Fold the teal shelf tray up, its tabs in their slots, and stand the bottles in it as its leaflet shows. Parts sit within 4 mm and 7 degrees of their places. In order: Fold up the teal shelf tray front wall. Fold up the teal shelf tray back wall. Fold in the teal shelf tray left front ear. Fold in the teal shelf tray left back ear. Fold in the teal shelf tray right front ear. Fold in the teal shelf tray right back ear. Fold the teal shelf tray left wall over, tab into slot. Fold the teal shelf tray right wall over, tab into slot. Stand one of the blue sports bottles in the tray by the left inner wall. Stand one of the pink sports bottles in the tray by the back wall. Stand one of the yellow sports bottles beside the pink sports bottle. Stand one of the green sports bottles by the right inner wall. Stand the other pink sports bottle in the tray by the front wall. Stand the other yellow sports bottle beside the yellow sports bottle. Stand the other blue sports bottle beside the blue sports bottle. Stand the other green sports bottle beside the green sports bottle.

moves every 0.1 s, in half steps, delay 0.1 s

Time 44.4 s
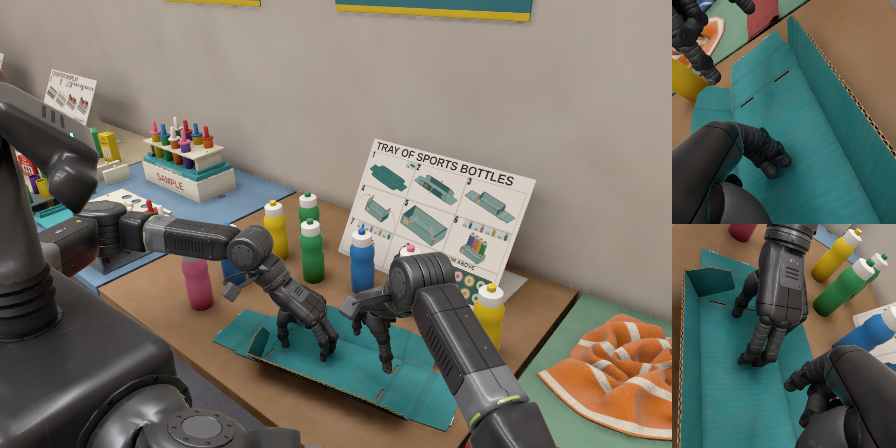C528 R509649417497600501458498591058t515496624i515593627m506544574r490540566l479539560e544622325 L479670441501600501409500541069t515496624i524411625m506413625r490460566l478461560e382616470

R510508478500532502500t500511493i500493490 Lm501489502
R512508477500534502500t500512485i500489482 L494530499t498495500
R512506477498534500500t501512491i500493495 Lm500488501
R509506476498534500500t500513497i501490498m500500498r500501498l500501498
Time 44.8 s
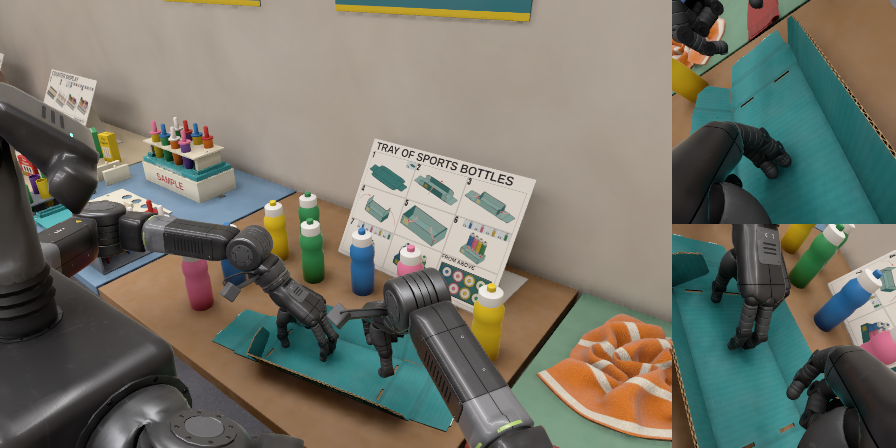C528 R511651412495600501481498598035t516512614i515580612m506544574r490540566l479539560e544621317 L478670441501600501409500541069t515496624i524411625m506413625r490460566l478461560e382616470

R510508478498532502500t500502495i500499495m500500501r499500500l500501500 Lm501488501
R510508478498532502500t500504495i501496496m500500499r499500500l500500499 Lt499495500
R510508478498534502500t500511494i501490497m500500497r500500498l500500498 Lm501488502
R512508477500534500500t500497499i500503499m500500501r500500501l500500501 Li500501501
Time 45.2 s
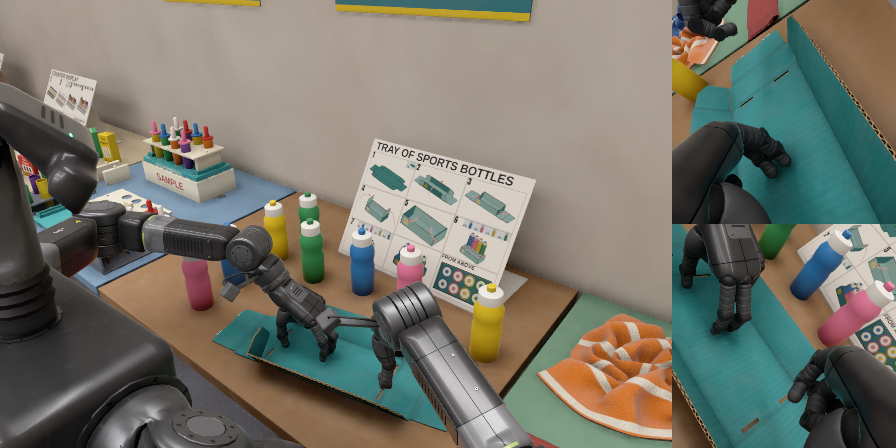C528 R512652407495600501501499600026t516519609i516576610m506544574r490540565l479539559e544621311 L478670441501600501409500541069t515495624i524411625m506412625r490460566l478461560e382616470

R512508477500532502500t501501498i501498495m500499500r500501500l501500500 Lm501487502
R511508475498532502500t501494499i500505498m500500502r500500502l500500502 Li499502500
R510508478498532502500t500495499i500505499
R510508480498530500500e498496488 Lt499496501
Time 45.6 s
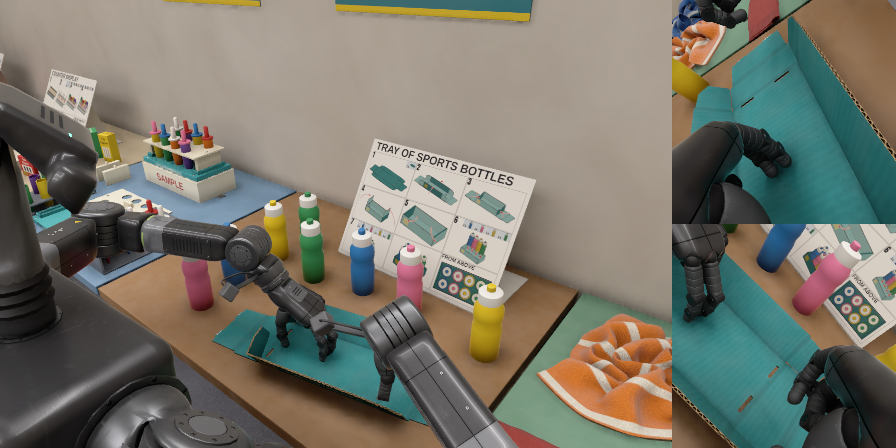C528 R514653402494600503525499597022t517521607i517573607m506543573r490540565l479539559e543620306 L478670441501600501409501541069t515495624i524411626m506412625r490460566l478461560e381616470

R509522484498524500500i499503500e498498488 Li500501500
R505550493 Li501500500
R505578507 Li501499500
R512592522 Li500499500
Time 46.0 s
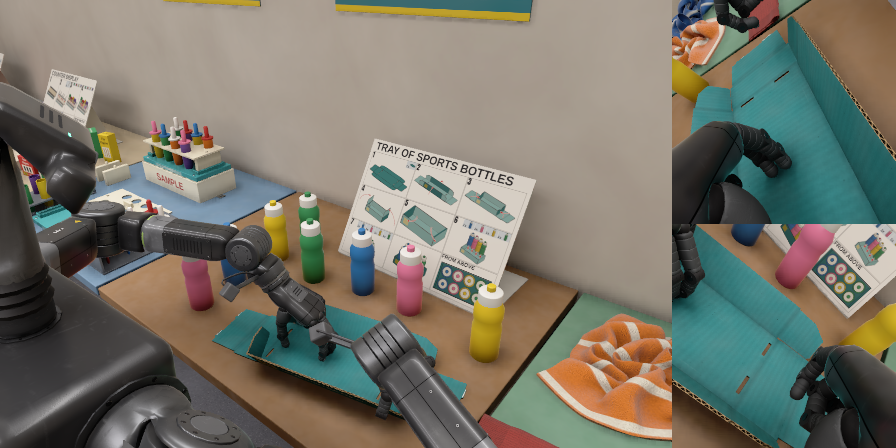C528 R516661398494600503541500591030t516516607i516578608m506544574r490540566l478539560e542621303 L478670441501600501409501541068t515495625i524412625m506411625r490460566l478461560e381616470

R524574538
R533526553 Lm501487501
R532486561
R518470562
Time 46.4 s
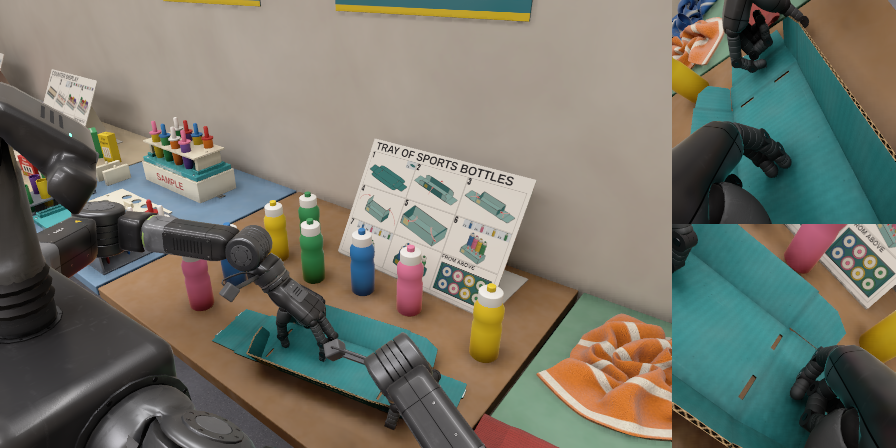C528 R520672405493600503541500591030t516516607i516578608m506544574r490540566l478539560e541628307 L478670441501600501409501541068t515495625i524412625m506412625r490460566l478461560e381616470

R497476558
R477482551t499500500
R461490542e497510556
R449498532e495512548
